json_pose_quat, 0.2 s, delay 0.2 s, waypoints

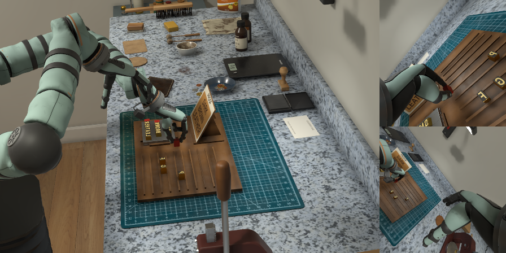R 419 -208 326, 0 0 -100, 100 0 0, 81, tips 13 -10 103, 18 89 104, 3 90 105. L 573 26 63, -2 0 -100, -99 15 2, 3, tips 12 -28 104, 13 -51 105, 6 -37 56. Base. Camera 260 -1457 952, 20 85 -49, 96 -27 -6
{"right": {"position": [0.419, -0.208, 0.326], "rotation": [0.000, -0.706, -0.708, 0.000], "gripper": 0.081, "thumb": [0.013, -0.010, 0.103], "index": [0.018, 0.089, 0.104], "middle": [0.003, 0.090, 0.105]}, "left": {"position": [0.573, 0.026, 0.063], "rotation": [0.005, 0.653, -0.757, -0.007], "gripper": 0.003, "thumb": [0.012, -0.028, 0.104], "index": [0.013, -0.051, 0.105], "middle": [0.006, -0.037, 0.056]}, "base": [0.000, 0.000, 0.000]}

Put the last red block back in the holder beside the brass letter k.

{"right": {"position": [0.419, -0.207, 0.326], "rotation": [-0.001, -0.706, -0.708, 0.000]}, "left": {"position": [0.579, 0.097, 0.068], "rotation": [0.038, 0.647, -0.760, -0.045], "gripper": 0.000, "thumb": [0.014, -0.042, 0.099], "index": [0.015, -0.039, 0.101], "middle": [0.006, -0.038, 0.053]}, "base": [0.000, 0.001, 0.000]}
